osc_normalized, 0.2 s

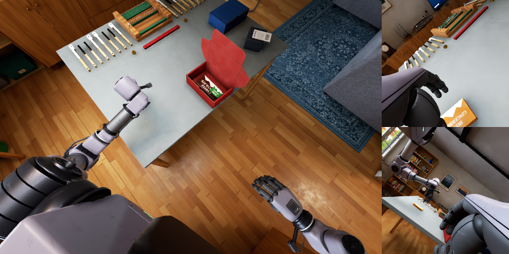R 302 -215 922, 16 62 -77, 19 74 64, 26, tips 15 26 125, 22 67 125, 5 67 125, -13 68 121, -33 69 109. L 389 476 860, -3 -3 -100, -47 -88 4, 76, tips 14 -1 125, 25 -92 125, 5 -92 126, -11 -40 66, -27 -37 59. Base. Camera 204 28 1523, 26 17 -95, 55 -84 0

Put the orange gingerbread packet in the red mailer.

[0.000, 0.000, 0.000, 0.000, 0.000, 0.000, 0.45, 0.000, 0.000, 0.000, 0.000, 0.000, 0.000, 0.000, 0.000, 0.000, 0.000, 0.000, 0.000, 0.000, 0.000, 0.000, -0.095, 0.118, -0.003, 0.025, -0.030, 0.080, -0.59, 0.000, 0.000, 0.000, 0.000, 0.000, 0.000, 0.000, 0.000, 0.000, 0.000, 0.000, 0.000, 0.000, 0.000, 0.000, 0.000, 0.000, 0.000]
